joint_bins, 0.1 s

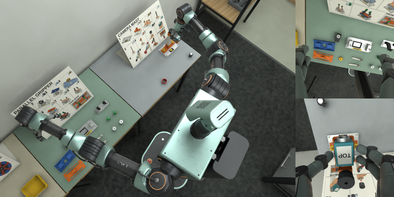R joints 17 61 68 59 -96 -97, 441 -640 205, 1 3 -100, 21 98 3, 42, tips 0 -30 146, 12 29 147, -12 29 147. L joints 71 8 33 2 -105 83, 695 318 306, 0 0 -100, 0 -100 0, 126, tips 0 75 145, 12 -74 147, -12 -74 147. Torso joints 835. Base. Camera 156 247 1434, 16 -30 -94, -84 -54 3

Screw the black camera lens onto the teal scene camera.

127 132 135 133 124 133 86 128 128 128 128 128 128 128 128 128 128 128 128 128 128 128 255 128 128 128 128 128 128 128 128 128 128 128 128 128
